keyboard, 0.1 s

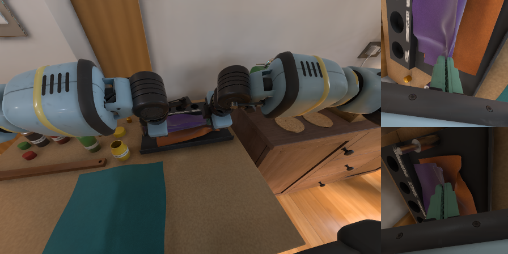R 72 307 363, -11 86 49, 18 50 -85, 2. L -104 307 330, -10 86 49, 17 50 -85, 2. Base. Head -11 43. Camera 368, 0 68 73, 100 0 0

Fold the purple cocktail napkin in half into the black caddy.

R> d1 f3 s6 z4 L> d1 f4 s5 x2
